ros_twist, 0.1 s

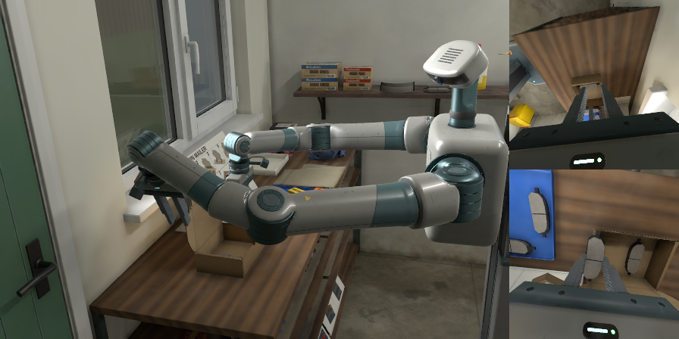R 704 -61 99, -1 0 -100, 4 100 0, 40. L 764 271 245, -1 -42 -91, 100 -2 0, 35. Base. Camera 167 1353 821, 31 -89 -34, -95 -31 -6

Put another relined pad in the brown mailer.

right_twist: {linear: {x: 0.027, y: 0.115, z: -0.012}, angular: {x: 0.00, y: 0.00, z: 0.00}}
right_gripper: {position: 0.030}
left_twist: {linear: {x: 0.000, y: 0.000, z: 0.000}, angular: {x: 0.00, y: 0.00, z: 0.00}}
left_gripper: {position: 0.035}
cmd_vel: {linear: {x: 0.000, y: 0.000}, angular: {z: 0.00}}
